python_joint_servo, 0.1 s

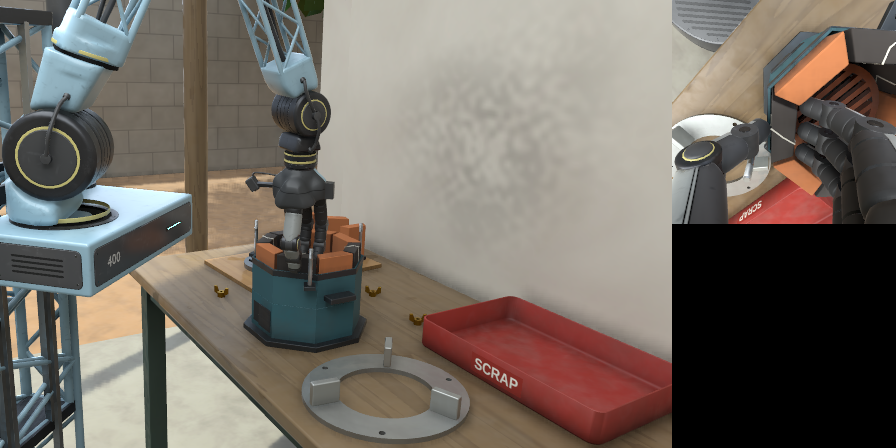R joints -17 18 23 141 -10 21 -41, 374 271 183, 0 7 -100, 0 100 7, 30, tips 0 -28 176, 30 25 178, 0 26 178, -30 26 178. Torso joints 480. Base. Camera 679 -915 576, -19 95 -26, 98 21 5
arm.servo_j([-0.305, 0.306, 0.402, 2.455, -0.178, 0.363, -0.720])
arm.gripper.move(0.030)
arm.move_thumb(0.000, -0.028, 0.176)
arm.move_index(0.030, 0.025, 0.178)
arm.move_middle(0.000, 0.026, 0.178)
arm.move_ring(-0.030, 0.026, 0.178)
torso.move(0.480)
base.move(0.000, 0.000, 0.000)

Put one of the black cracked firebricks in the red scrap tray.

arm.servo_j([-0.307, 0.306, 0.400, 2.457, -0.181, 0.358, -0.718])
arm.gripper.move(0.025)
arm.move_thumb(0.000, -0.023, 0.175)
arm.move_index(0.030, 0.023, 0.178)
arm.move_middle(0.000, 0.023, 0.178)
arm.move_ring(-0.030, 0.023, 0.178)
